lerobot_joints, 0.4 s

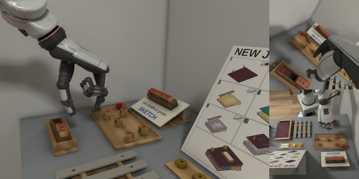R joints -5 -12 127 -29 36 22, 546 27 90, -1 0 -100, 98 -21 -1, 34, tips 21 28 176, 21 105 178, 9 62 103, -14 58 92, -30 56 83. Torso joints 365. Base. Camera 223 -442 295, 72 64 -27, 66 -75 2
{"j1.pos": -5.4, "j2.pos": -11.8, "j3.pos": 126.8, "j4.pos": -29.3, "j5.pos": 36.2, "j6.pos": 22.0, "grip.pos": 25, "thumb_x.pos": 21.4, "thumb_y.pos": 28.1, "thumb_z.pos": 176.4, "index_x.pos": 21.1, "index_y.pos": 104.7, "index_z.pos": 177.9, "middle_x.pos": 8.8, "middle_y.pos": 61.8, "middle_z.pos": 103.4, "ring_x.pos": -14.0, "ring_y.pos": 57.8, "ring_z.pos": 92.0, "little_x.pos": -30.4, "little_y.pos": 56.1, "little_z.pos": 82.8, "t1.pos": 364.6, "forward.pos": 0.0, "left.pos": 0.0, "turn_left.pos": 0.0}

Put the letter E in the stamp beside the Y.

{"j1.pos": 3.5, "j2.pos": 0.5, "j3.pos": 115.2, "j4.pos": -3.7, "j5.pos": 29.2, "j6.pos": -13.2, "grip.pos": 25, "thumb_x.pos": 21.4, "thumb_y.pos": 27.9, "thumb_z.pos": 176.4, "index_x.pos": 21.0, "index_y.pos": 104.2, "index_z.pos": 177.9, "middle_x.pos": 8.8, "middle_y.pos": 61.8, "middle_z.pos": 105.4, "ring_x.pos": -14.0, "ring_y.pos": 56.9, "ring_z.pos": 93.4, "little_x.pos": -30.3, "little_y.pos": 55.1, "little_z.pos": 84.8, "t1.pos": 364.6, "forward.pos": 0.1, "left.pos": 0.0, "turn_left.pos": 0.0}
